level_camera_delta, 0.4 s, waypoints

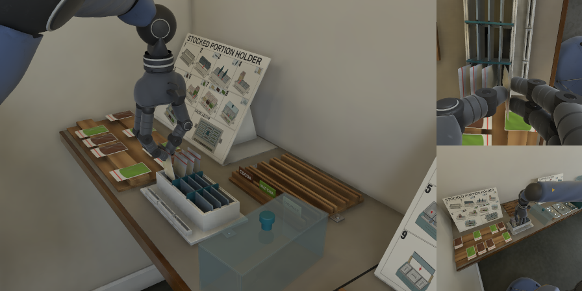R -122 401 817, -1 100 2, -84 0 -55, 0, tips 0 -13 175, 15 10 177, -15 9 177. Base. Camera 518, 0 44 90, 100 1 0

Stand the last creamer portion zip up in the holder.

R502534501500500500499t500504499i500497499m500497498
